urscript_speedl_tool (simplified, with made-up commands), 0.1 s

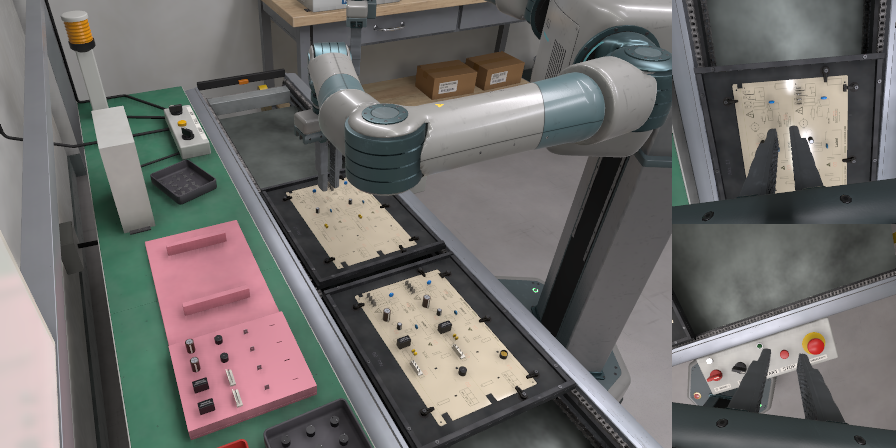R 53 511 1292, 0 100 0, 4 0 100, 36. L -9 621 935, 0 100 0, 87 0 49, 16. Base. Camera 662, 1 62 79, 100 -1 0

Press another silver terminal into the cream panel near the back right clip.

right: speedl(in_tool([0.000, -0.004, -0.001, 0.00, 0.00, 0.00]), a=5)
right: rq_move(183)
left: speedl(in_tool([-0.162, -0.163, -0.016, 0.00, 0.00, 0.00]), a=5)
left: rq_move(223)
set_base([0.000, 0.000, 0.00])
